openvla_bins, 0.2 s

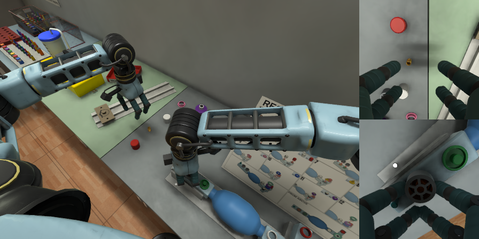R 14 161 520, 2 64 77, 21 75 -63, 27, tips 19 -20 129, 19 23 129, -19 5 130, -19 -4 130. L -158 -38 618, 0 64 77, -75 -51 42, 45, tips 19 30 131, 19 -30 131, -19 -30 131, -19 30 131. Base. Camera 583, 0 -64 -77

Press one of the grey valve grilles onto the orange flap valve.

128 126 126 129 127 127 64 128 114 133 128 150 137 128 147 140 128 109 141 128 128 128 128 128 128 102 128 128 128 128 128 128 128 128 128 128 128 128 128 128 128
